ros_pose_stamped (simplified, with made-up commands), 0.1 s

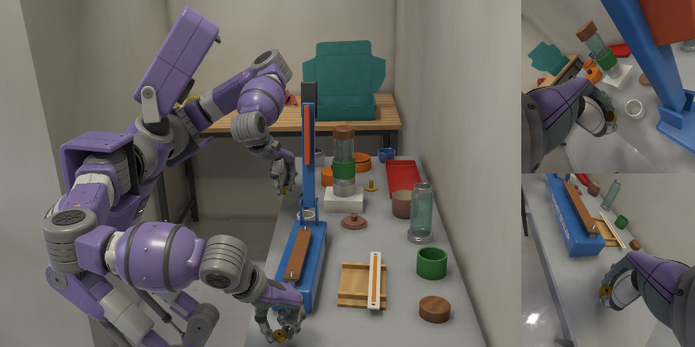R 557 -393 36, -1 0 -100, 69 73 0, 19, tips 15 29 124, 24 63 126, 6 63 125, -10 43 56. L 428 82 120, 0 0 -100, -36 -93 0, 19, tips 15 -29 125, 24 -63 125, 6 -63 126, -10 -43 55. Base. Camera 827 -1176 682, -32 87 -37, 95 32 -6
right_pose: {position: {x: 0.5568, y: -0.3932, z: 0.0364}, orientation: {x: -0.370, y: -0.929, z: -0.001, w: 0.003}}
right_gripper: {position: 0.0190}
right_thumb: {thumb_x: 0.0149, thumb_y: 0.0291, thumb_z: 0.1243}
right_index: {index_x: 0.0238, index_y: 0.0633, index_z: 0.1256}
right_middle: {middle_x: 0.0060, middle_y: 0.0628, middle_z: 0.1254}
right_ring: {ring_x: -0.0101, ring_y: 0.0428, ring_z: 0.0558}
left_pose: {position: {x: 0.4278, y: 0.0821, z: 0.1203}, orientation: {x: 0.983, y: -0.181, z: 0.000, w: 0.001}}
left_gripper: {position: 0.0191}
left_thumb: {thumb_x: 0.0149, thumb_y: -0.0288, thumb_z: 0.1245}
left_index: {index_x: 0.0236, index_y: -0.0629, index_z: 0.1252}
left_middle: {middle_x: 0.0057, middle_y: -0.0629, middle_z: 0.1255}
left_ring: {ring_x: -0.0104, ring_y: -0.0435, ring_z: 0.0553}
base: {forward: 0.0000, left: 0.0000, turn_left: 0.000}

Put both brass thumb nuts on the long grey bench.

right_pose: {position: {x: 0.5570, y: -0.3933, z: 0.0210}, orientation: {x: -0.370, y: -0.929, z: -0.002, w: 0.002}}
right_gripper: {position: 0.0044}
right_thumb: {thumb_x: 0.0166, thumb_y: 0.0429, thumb_z: 0.1206}
right_index: {index_x: 0.0223, index_y: 0.0549, index_z: 0.1230}
right_middle: {middle_x: 0.0059, middle_y: 0.0558, middle_z: 0.1226}
right_ring: {ring_x: -0.0101, ring_y: 0.0424, ring_z: 0.0561}
left_pose: {position: {x: 0.4324, y: 0.1158, z: 0.0947}, orientation: {x: 0.981, y: -0.193, z: 0.000, w: 0.002}}
left_gripper: {position: 0.0045}
left_thumb: {thumb_x: 0.0162, thumb_y: -0.0439, thumb_z: 0.1198}
left_index: {index_x: 0.0228, index_y: -0.0556, index_z: 0.1235}
left_middle: {middle_x: 0.0055, middle_y: -0.0560, middle_z: 0.1228}
base: {forward: 0.0000, left: -0.0001, turn_left: 0.000}
